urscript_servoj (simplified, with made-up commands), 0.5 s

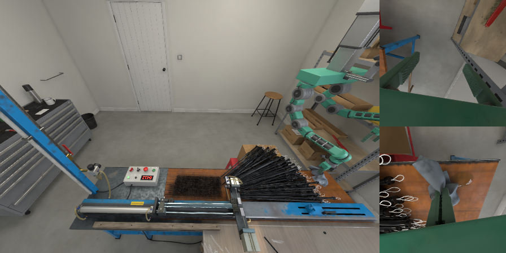R joints 4 1 40 54 140 118 138, 515 -272 777, 0 0 -100, 4 100 0, 2. L joints 0 -28 87 56 113 156 102, 440 240 974, 0 0 -100, 20 98 0, 104. Torso joints 296. Base. Camera 804 -1528 1782, -74 20 -64, 25 97 1
right: servoj([0.0690, 0.0207, 0.6993, 0.9490, 2.4482, 2.0570, 2.4153])
right: rq_move(250)
left: servoj([0.0075, -0.4816, 1.5235, 0.9790, 1.9785, 2.7146, 1.7717])
left: rq_move(0)
set_torso([0.296])
set_base([0.000, 0.000, 0.0000])

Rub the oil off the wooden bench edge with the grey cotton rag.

right: servoj([0.0635, 0.0854, 0.5529, 0.8877, 2.5583, 1.8425, 2.5297])
right: rq_move(255)
left: servoj([0.0084, -0.4814, 1.5244, 0.9776, 1.9781, 2.7151, 1.7703])
set_base([0.000, 0.000, -0.0001])
